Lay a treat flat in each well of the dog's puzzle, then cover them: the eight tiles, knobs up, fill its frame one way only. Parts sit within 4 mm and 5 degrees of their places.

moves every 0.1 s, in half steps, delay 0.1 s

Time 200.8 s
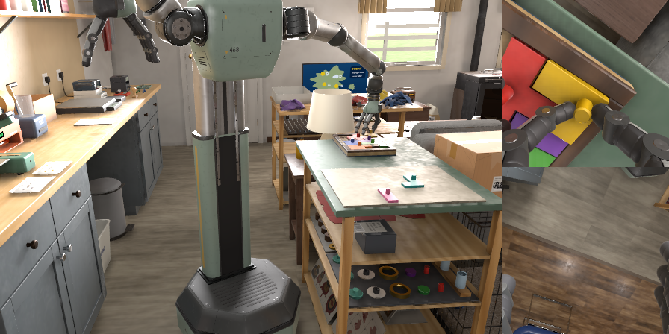C519 R421518496501600500587499549126t500425645i523574647m500574647r477574647e394438566 L646632758498600495585504553012t500514645i523422645m500484647r477422645e592517732

L498506502m500503499e500512496
Le500506498
L498498500t500499499m500504498
hold
Lm500504498
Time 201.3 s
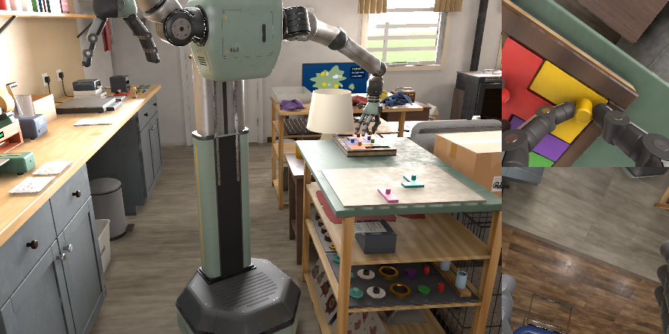C519 R422518496501600500587499549126t500425645i523574647m500574647r477574647e394438566 L647633758498600496585504552013t500515645i523422645m500484647r477422645e592520732

Lm500504498
Lt500501499m500502499
Lt500505499m500498499
L498496500t500507499i500488494m500496499r500488494
Lt500508500i500486492m500494500r500486492
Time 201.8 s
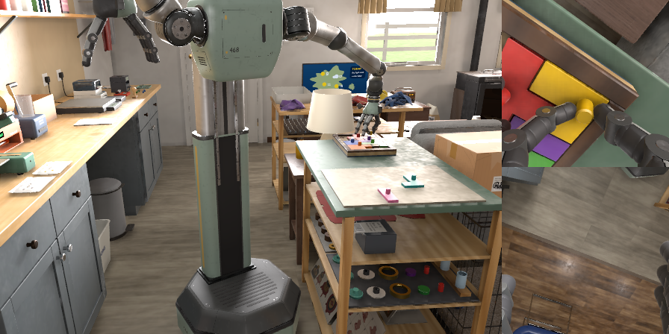C519 R422518496501600500587499549126t500425645i523574647m500574647r477574647e394438566 L646633758498600496585504553014t500516644i523422645m500484646r477422645e592520732

L498496502t500504501i500486492m500495501r500486492
L498488500i500487491m500498502r500489492
L498476496500502500500i500489492m500500501r500490492
L497466482500510500500i500491493r500492493
L496460458500520500500r500494495
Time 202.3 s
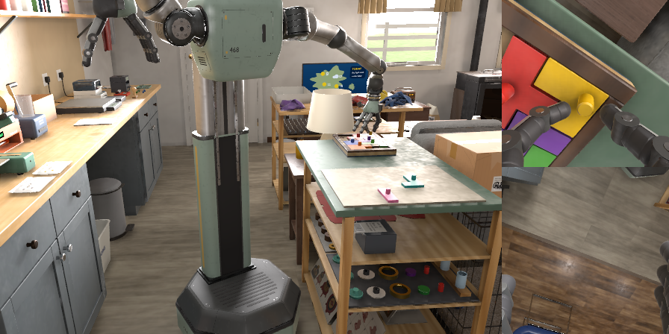C519 R422518496501600500587499549126t500425645i523574647m500574647r477574647e394438566 L647630757497600496585504552026t500523645i523403634m500479647r477404635e591517733

L496472424500536500500r500496497
L497488396500550498500i500499499
L498496376500560498500e504484500
L496498370500562500500e517486489
L498498370500562500500i500499499e529488479
